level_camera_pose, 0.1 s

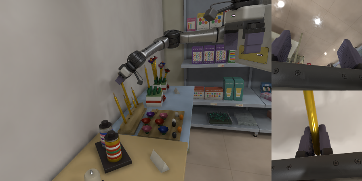R -120 242 981, -67 70 24, -34 0 -94, 13. L 298 59 507, 0 100 0, -1 0 100, 94. Base. Camera 525, -3 30 95, 100 9 0
R470561495433570524466500406013 L574515377500600500499500600094 B500500500

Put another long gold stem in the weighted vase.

R479556507432569524465498406011
